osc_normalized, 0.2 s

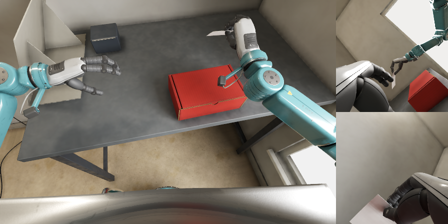R 596 -214 1062, 89 9 -45, 45 4 89, 0, tips 15 42 123, 21 52 125, 4 53 125. L 443 160 1013, 20 -67 -71, -19 69 -70, 85, tips 15 3 125, 21 -97 126, 4 -96 126. Base. Camera 127 -4 1369, 50 -2 -86, -4 -100 0

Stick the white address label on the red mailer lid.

[0.000, 0.000, 0.000, 0.000, 0.000, 0.000, 1.00, 0.000, 0.000, 0.000, 0.000, 0.000, 0.000, 0.000, 0.000, 0.000, 0.000, 0.000, 0.000, 0.000, 0.000, 0.000, -0.76, 0.000, 0.000, 0.000, 0.000, 0.000, 0.000, 0.000, 0.000, 0.000, -0.096, -0.300, -0.108]
